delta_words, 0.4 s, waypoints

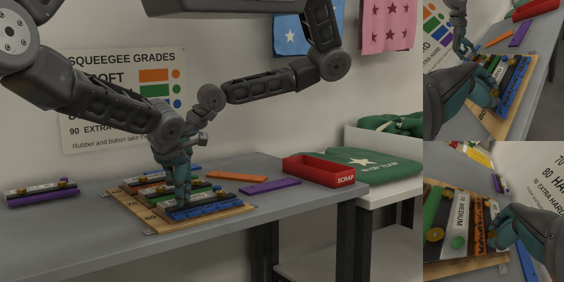R -108 335 1213, 0 100 -1, -100 0 -4, 17, tips 15 31 124, 23 62 125, 6 64 126, -10 40 64. L -79 335 963, 0 100 0, -9 0 -100, 17, tips 14 -30 124, 24 -62 125, 6 -63 125, -11 -43 56. Base. Camera 1236, -1 21 98, 100 3 0

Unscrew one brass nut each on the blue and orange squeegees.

R left 1 away 1 ccw 2 close 15t500506499i500497499m500494498r500500496 L left 1 away 2 cw 2 close 15t501495499i499502500m500504499r500500500 B500500500
